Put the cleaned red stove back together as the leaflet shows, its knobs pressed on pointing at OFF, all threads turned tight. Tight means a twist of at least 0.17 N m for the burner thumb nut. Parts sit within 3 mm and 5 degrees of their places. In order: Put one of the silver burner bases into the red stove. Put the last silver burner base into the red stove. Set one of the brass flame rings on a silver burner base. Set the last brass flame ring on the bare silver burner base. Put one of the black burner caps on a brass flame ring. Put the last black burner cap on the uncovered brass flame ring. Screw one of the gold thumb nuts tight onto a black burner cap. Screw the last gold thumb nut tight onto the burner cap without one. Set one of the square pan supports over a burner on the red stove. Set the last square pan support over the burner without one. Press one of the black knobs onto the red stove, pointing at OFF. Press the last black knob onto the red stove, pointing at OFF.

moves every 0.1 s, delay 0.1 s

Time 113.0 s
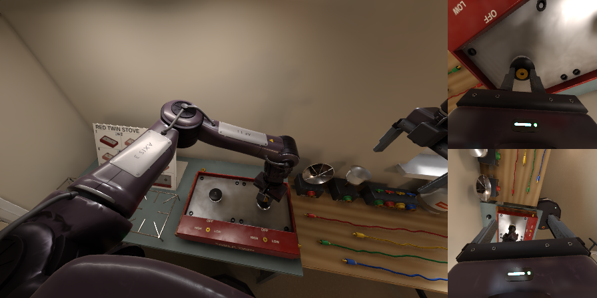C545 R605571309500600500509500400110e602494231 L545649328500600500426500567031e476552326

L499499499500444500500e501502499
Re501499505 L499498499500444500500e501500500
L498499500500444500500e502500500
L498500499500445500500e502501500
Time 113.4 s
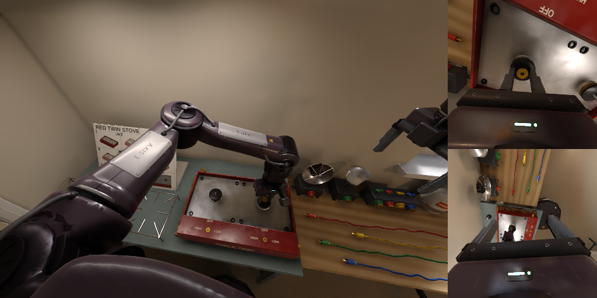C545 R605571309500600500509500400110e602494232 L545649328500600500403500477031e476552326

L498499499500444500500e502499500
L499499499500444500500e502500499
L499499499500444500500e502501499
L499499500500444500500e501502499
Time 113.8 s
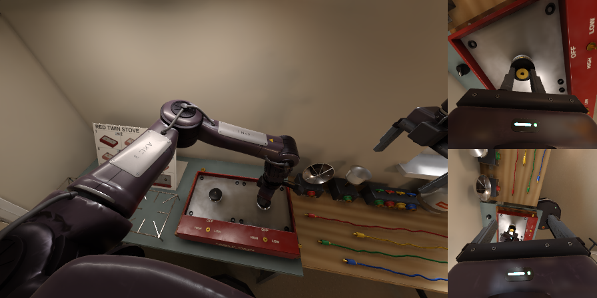C545 R605570309500600500509500400110e602494232 L545649328500600500453500412031e476552326

Re500501504 L499499500500444500500e501503500
L498500499500444500500e502502500
Re500501504 L499499499500444500500e502498499
Re500501505 L499499499500448500481e502499499
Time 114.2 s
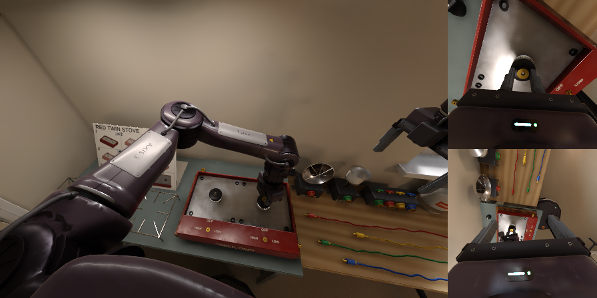C545 R605570309500600500509500400110e602494232 L545649328500600500536500407031e476552326

L498499499500467500500
hold
hold
hold
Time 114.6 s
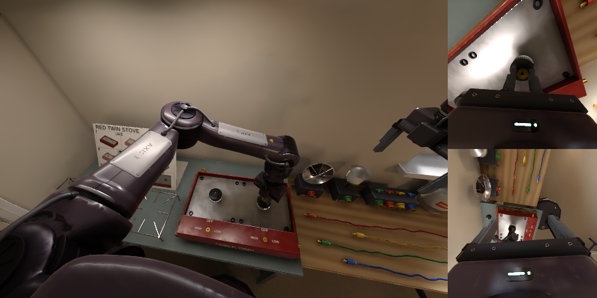C545 R605571309500600500509500400110e602495232 L545649328500600500569500428023e476553326

hold
L498499500500504500500
L499499500500524500500e505492499
L499499500500547500500
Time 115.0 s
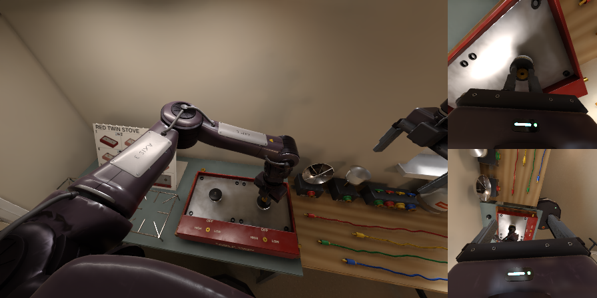C545 R605571309500600500509500400110e602495232 L545649328500600500564500423023e476552326

L499499500500557499500
L499499500500558499500e507482496
Re496498503 L498499500500558500500
L498499500501558500500
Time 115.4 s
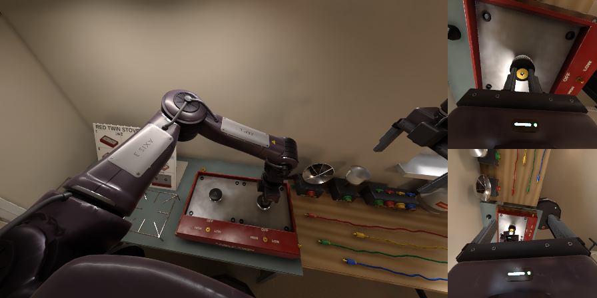C545 R605570309500600500509500400110e602495232 L545649328500600500495500400023e478545325

L498499500501558500500
L498499500501558500500e510484493
L498499499500559500500
L498499499500558500500e508490494
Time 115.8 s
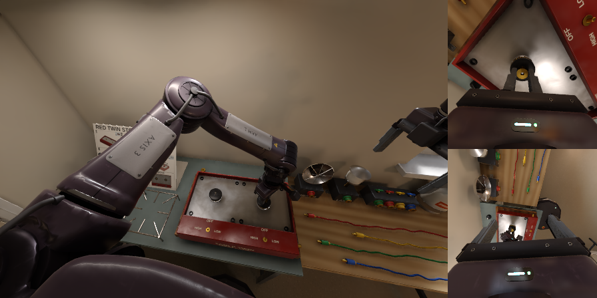C545 R605571309500600500509500400110e601494232 L545649328500600500419500441023e482538323

L498499499501558499500e505495496
L498499499500558499500e503498498
L498499499500558500500e502501499
L498499499500559500500e501502500
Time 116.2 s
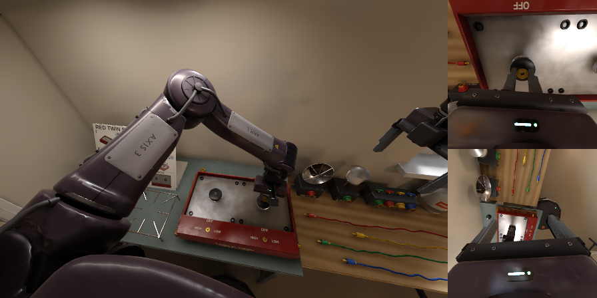C545 R605571309500600500509500400110e601494231 L545649328500600500407500536023e484534321

L498499499500558499500e500503501
L498499499500558499500e500503501
L498499500500558500500e499503501
L498499500500558500500e502501499
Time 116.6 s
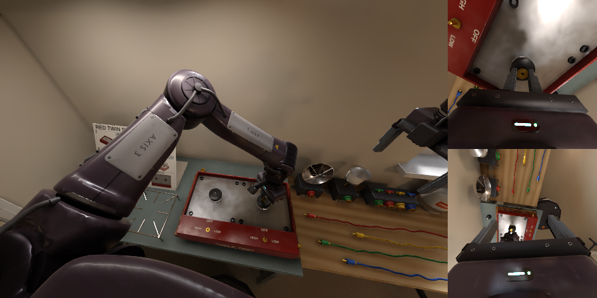C545 R605571309500600500509500400110e601494231 L545649328500600500469500595023e483534321

L498499500500558500500e502500499
L498499500500559500500e502500499
L498499500500559500500e501502500
L498499500500558500500e500503501
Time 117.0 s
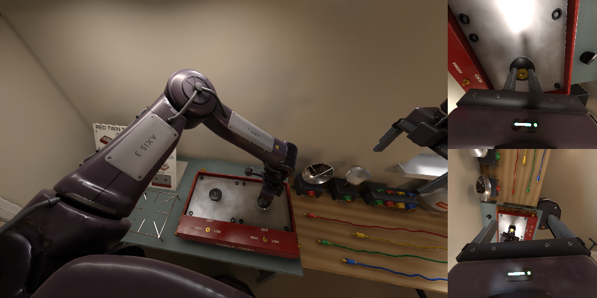C545 R605570309500600500509500400110e601494232 L545649328500600500555500583023e484534321

L498500500500558500500
L498500500500554500510
L498499500500534500509
hold
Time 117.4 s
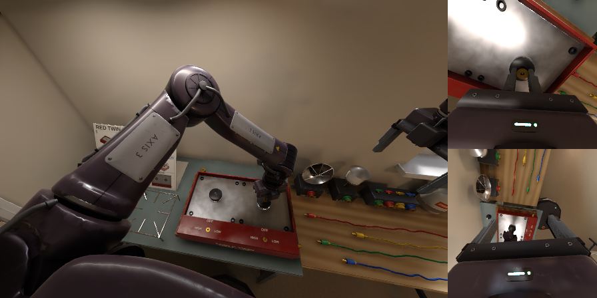C545 R605571309500600500509500400110e602494232 L545650328500600500598500517023e486532319

hold
L498500499500496500500
L499499499500475500500
L499499499500453500500
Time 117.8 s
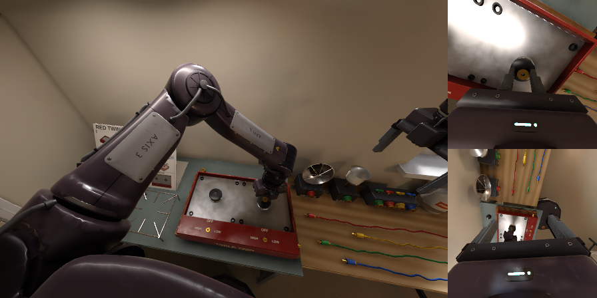C545 R605571309500600500509500400110e602494232 L545650328500600500598500521032e486531319

L499499499500444500500
L499500499500442500500
L499500500500442500500
L499499499500442500500
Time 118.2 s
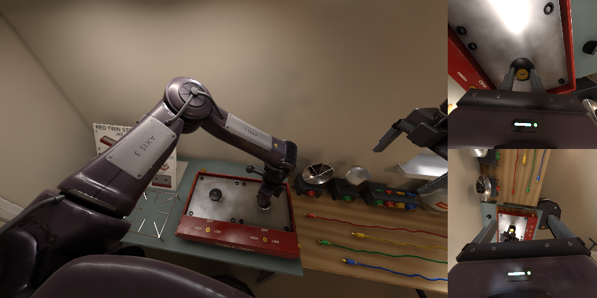C545 R605571309500600500509500400110e602494231 L545650328500600499549500587032e482538323

L499499499501442500500
L499499500501442500500
L498499499500442500500
L498500499500442500500
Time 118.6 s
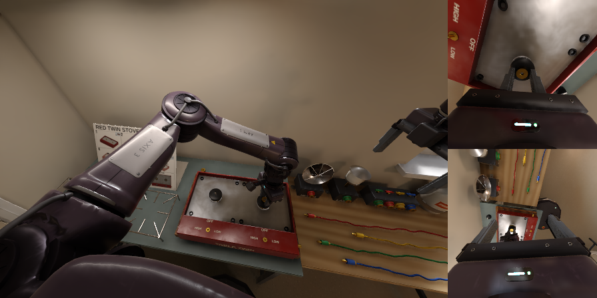C545 R605571309500600500509500400110e602494231 L545649328500600500463500593032e478546325

L499500499500441500500
L499499500500442500500e500507500
L499499500500442500500e501501499
L499499499500442500500e502502500
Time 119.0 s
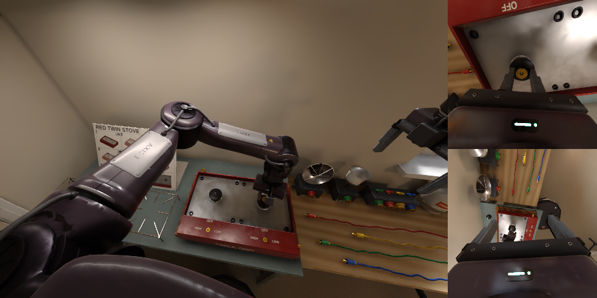C545 R605571309500600500509500400110e602494231 L545650328500600500408500540032e476553326

L499499498500442500500e501501499
L499499499500442500500e502500499
L499499499500442500500e502500499
L499499499500441500500e502500499
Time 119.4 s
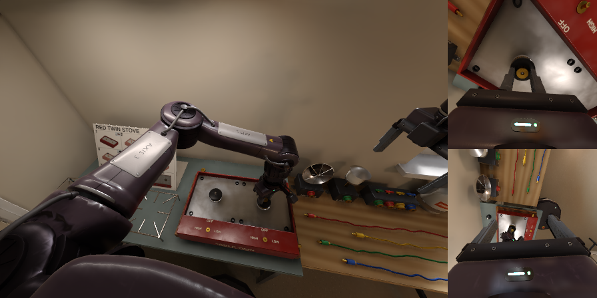C545 R605571309500600500509500400110e602494231 L545650328500600500417500445032e476553326

L498499499500442500500e501502500
L498499500500442500500e502500500
L499499499500442500500e503499499
L499499499500442500500e502501499
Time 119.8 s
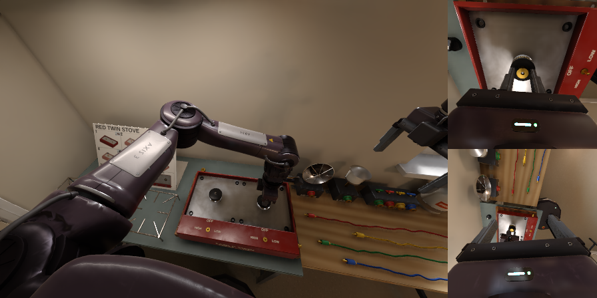C545 R605570309500600500509500400110e601494231 L545649328500600500480500402032e476552326

L498500499500441500500e500502499
L498499500500445500481e500501499
L499499500500467500500
L499499499500489500500
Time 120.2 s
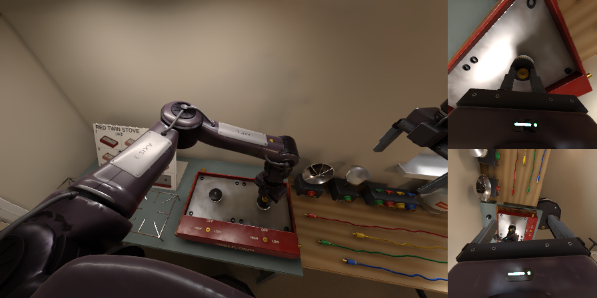C545 R605571309500600500509500400110e602494231 L545649328500600500566500425032e476552326

hold
hold
hold
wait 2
L498500500500525499500
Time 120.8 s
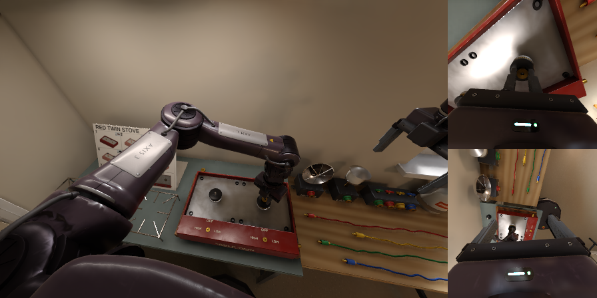C545 R605571309500600500509500400110e601494231 L545649328500600500569500428023e476553326

L498500500500549499500
L498500500500557500500e507485497
L498500500500558500500
L498500500500559500500e509481495
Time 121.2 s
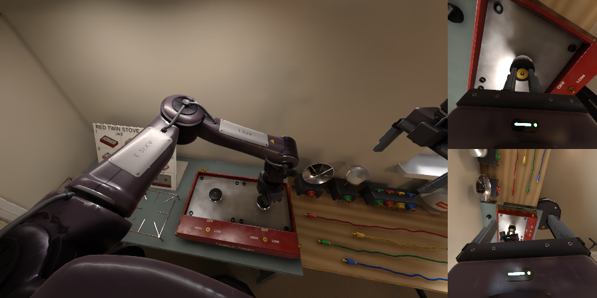C545 R605570309500600500509500400110e602494232 L545649328501600500507500400023e477548326

L498500500500558500500
L498500500501558500500
L498500500501558500500
L498500500501558500500e512482491
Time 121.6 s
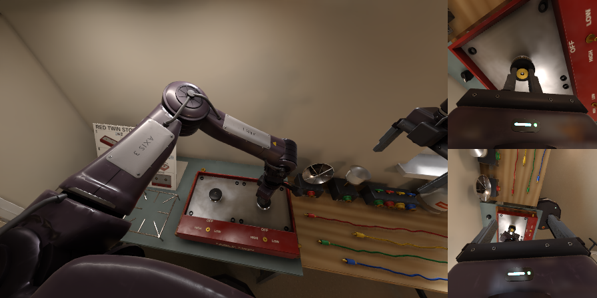C545 R605570309500600500509500400110e601494232 L545649328500600500427500432023e480541324

L498500500501558500500
L498500500501558500500e507493495
L498500500501558500500e502500499
L498500500500558500500e500503501
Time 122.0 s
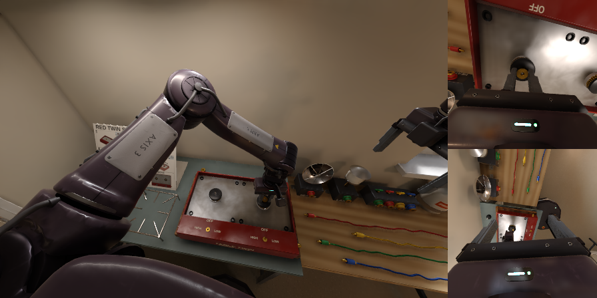C545 R605571309500600500509500400110e601494232 L545649328500600500401500514023e484534321

L498500500500558500500e500504501
L498500500500558499500e500504501
L498500500500559499500e501502500
L498500500500559499500e502500499
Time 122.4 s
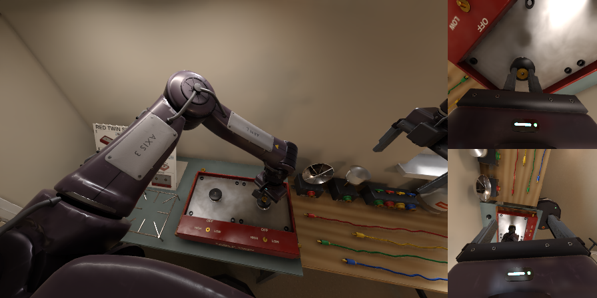C545 R605571309500600500509500400110e601494232 L545649328500600500439500579023e483535321

L498500500500558500500e502501499
L498500500500558500500e501503500
L499500500500558500500e501502500
L499500500500559499500e500503501
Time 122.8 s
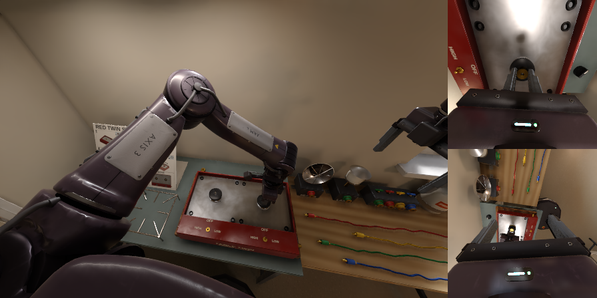C545 R605570309500600500509500400110e601494232 L545649328500600500534500594023e483534321

L499500499500555499500
L499500499500535500500e505498497
hold
L499500498500503500500
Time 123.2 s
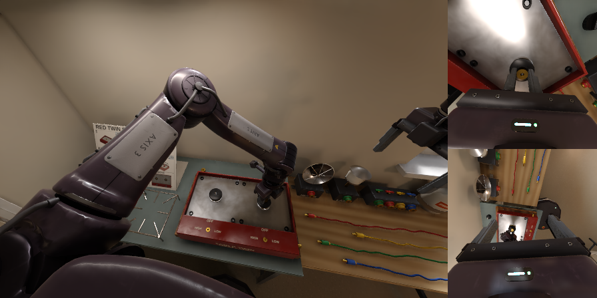C545 R605571309500600500509500400110e602494232 L545649329500600500582500558023e484534321

hold
L499500498500503500500
L499500498500509500500e500504501
L499500498500516500500
L499500499500520500500e501502500
